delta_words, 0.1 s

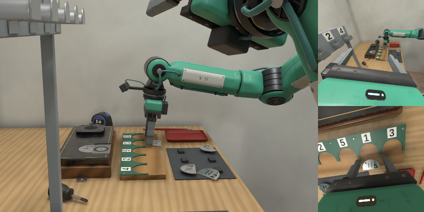R -28 322 1067, -11 99 0, -7 -1 100, 70. L 47 -6 494, -40 15 90, 87 36 33, 110. Camera 356, 0 21 98, 100 -1 0

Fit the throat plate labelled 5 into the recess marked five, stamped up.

R right 1 near 1 tipnear 1 L right 0 tipaway 0
